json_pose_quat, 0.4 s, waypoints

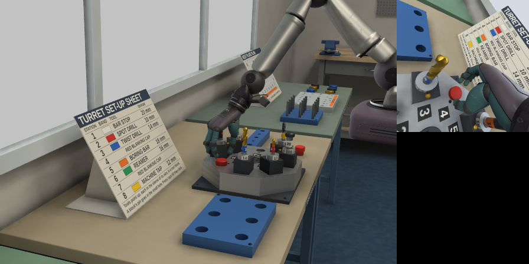R 481 325 109, 0 0 -100, 50 87 0, 41, tips 15 18 124, 24 73 125, 7 74 125, -10 42 58, -22 41 52. Base. Camera -185 1636 590, 48 -83 -27, -86 -50 2
{"arm": {"position": [0.481, 0.325, 0.109], "rotation": [0.001, 0.257, 0.966, -0.002], "gripper": 0.041, "thumb": [0.015, 0.018, 0.124], "index": [0.024, 0.073, 0.125], "middle": [0.007, 0.074, 0.125], "ring": [-0.010, 0.042, 0.058], "little": [-0.022, 0.041, 0.052]}, "base": [0.000, 0.000, 0.000]}

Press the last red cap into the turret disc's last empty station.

{"arm": {"position": [0.471, 0.284, 0.181], "rotation": [0.000, 0.258, 0.966, -0.002], "gripper": 0.050, "thumb": [0.016, 0.014, 0.124], "index": [0.024, 0.078, 0.125], "middle": [0.006, 0.080, 0.125], "ring": [-0.010, 0.040, 0.064], "little": [-0.020, 0.038, 0.058]}}
